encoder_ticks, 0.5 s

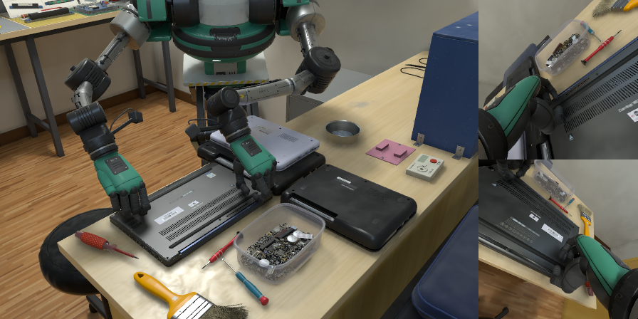R joints 61 37 -38 74 67 -65 -24, 661 -228 14, 0 1 -100, 77 64 1, 7, tips 18 31 107, 18 63 108, 6 43 74, -10 41 66, -21 40 59. L joints 77 8 -70 69 23 -97 91, 638 28 16, 0 0 -100, -78 -63 0, 6, tips 17 -32 107, 18 -62 108, 6 -43 74, -10 -40 66, -21 -39 59. Torso joints 163. Base. Camera 1418 -45 584, -86 5 -51, 7 100 -2
2738,2474,1616,2887,2807,1313,1775,7,18,31,107,18,63,108,6,43,74,-10,41,66,-21,40,59,2925,2134,1249,2837,2311,948,3084,6,17,-32,107,18,-62,108,6,-43,74,-10,-40,66,-21,-39,59,163,0,0,2048

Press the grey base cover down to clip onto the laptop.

2735,2473,1615,2883,2807,1316,1771,7,18,30,106,17,62,108,6,44,74,-10,41,66,-21,40,58,2921,2132,1247,2831,2308,955,3086,7,18,-31,106,18,-63,108,6,-43,75,-10,-40,66,-21,-39,60,163,0,0,2048
